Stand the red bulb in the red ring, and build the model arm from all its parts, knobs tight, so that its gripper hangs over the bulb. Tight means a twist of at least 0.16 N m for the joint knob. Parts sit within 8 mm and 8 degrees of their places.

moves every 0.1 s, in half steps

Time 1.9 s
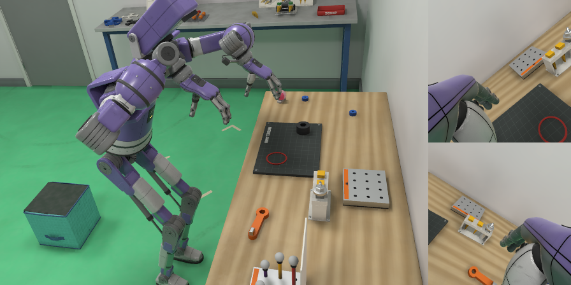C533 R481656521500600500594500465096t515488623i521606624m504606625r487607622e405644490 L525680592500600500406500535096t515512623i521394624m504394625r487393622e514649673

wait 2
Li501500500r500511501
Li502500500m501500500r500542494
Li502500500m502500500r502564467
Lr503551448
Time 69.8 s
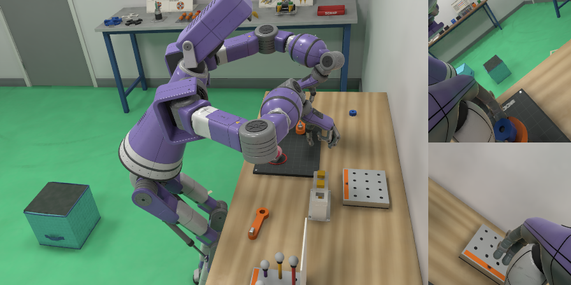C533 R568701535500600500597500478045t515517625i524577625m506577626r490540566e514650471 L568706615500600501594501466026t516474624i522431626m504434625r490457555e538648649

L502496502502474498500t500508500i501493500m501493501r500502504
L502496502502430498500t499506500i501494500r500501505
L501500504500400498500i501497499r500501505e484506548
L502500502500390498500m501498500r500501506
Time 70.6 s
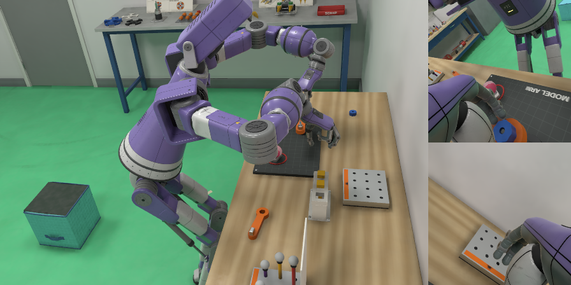C533 R568701535500600500597500478045t515517625i524577625m506577626r490540566e514650471 L569705615500600503573498568040t515481624i523426626m506426625r490459565e528649671

L498498502498388498500r500500501e435482581
L498498502498388498500
L498498500499394496500
L498502500499402496500e444474544
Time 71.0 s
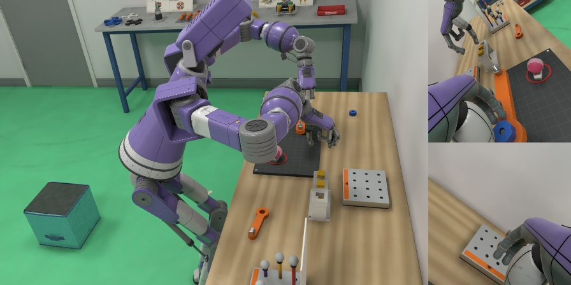C533 R568701536500600500597500478045t515517625i524577625m506577626r490540566e514650471 L568705616499600504494496600039t515480624i523426626m506426625r490459566e515645685

L500500500499406496500
L498500500498418498500e469458514
L496498499498424498500e480470506
L496500499500424498500e491496506
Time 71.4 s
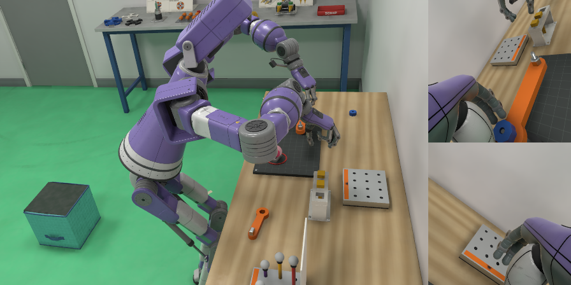C533 R568700535500600500597500478045t515517625i524577625m506577626r490540566e514650471 L568705616500600503437497578039t515480624i523426626m506426625r490459566e508638689

L498502500500420498500
L502498498499416496500
L502498498499408496500
L500500498501398496500
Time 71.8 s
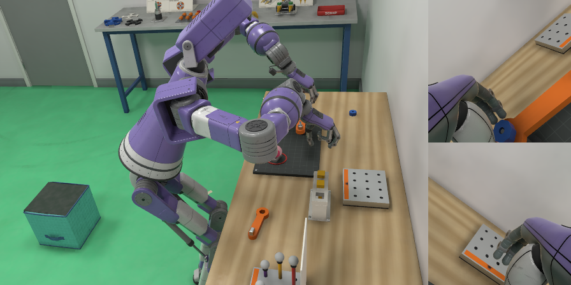C533 R568701536500600500597500478045t515517625i524577625m506577626r490540566e514650471 L568705616499600502404499529039t515480624i523426626m506426625r490459566e511638687

L500502498500390498500e567484430
L500502498501390496500
L500502498503390496500e569486410
L500502498502388498500i500502500m500501500
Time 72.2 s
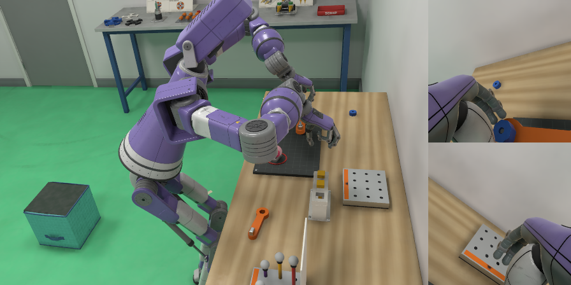C533 R568701536500600500597500478045t515517625i524577625m506577626r490540566e514650471 L568705615500600501412501453039t515480624i523426626m506426625r490459566e524636672

L500502498502414500500t500495500i500506500m500505500
L498504500502456500500
L498504502i500506500m500505500
Lt500496500i500506500m500505500
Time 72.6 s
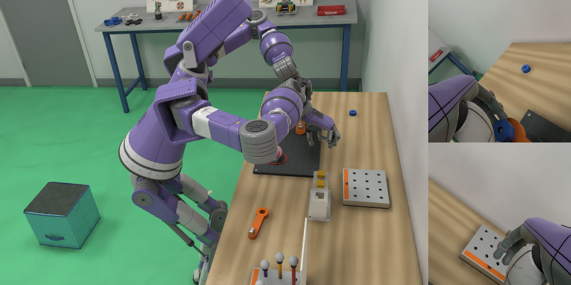C533 R569701535500600500597500478045t515517625i524577625m506577626r490540566e514650471 L568706615500600502436502423030t515476624i523431626m506430625r490459566e530637663

Lt500496500i500506500m500505500
Lt500499500i500501499m500505500
Lt501492498i499507498m500504498r500500499
L500502500500528502500t502476492i498514495m500511495r500500497e489494516
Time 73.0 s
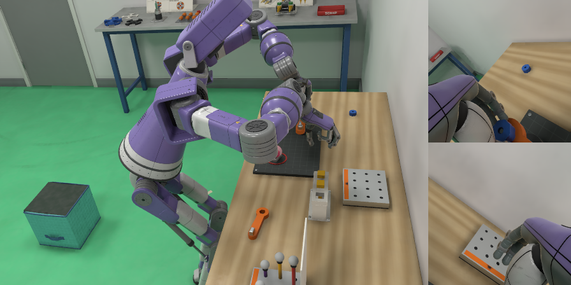C533 R569701536500600500597500478045t515517625i524577625m506577626r490540566e514650471 L568706615500600502435502424025t515474624i524434626m506434625r490459566e530636663

L500502500500570502500t504465486i497520493m499516492
L500500500500600502500t502472490i498516495m500513495r500500497e447498579
L498500502500610502500i498516495r500500497
L500500502499612504500t503469488i498518494m500515494e427510589
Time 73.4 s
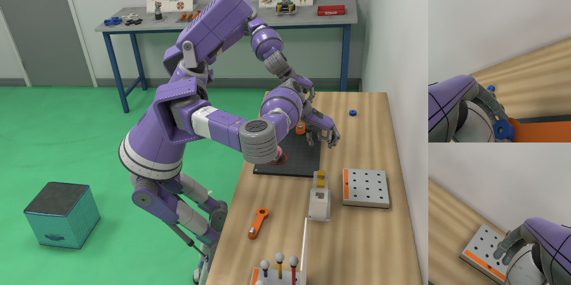C533 R568701536500600500597500478045t515517625i524577625m506577626r490540566e514650471 L568706616500600503401500483023t515472624i524435625m507434625r490459562e521636677

L500500502499612504500t503466485i497520493m499517492r500500497
L500500500498604502500t504462483i496521492m499519491r500500497
L500500502498594502500e458512536
L500500502499586504500r500499497
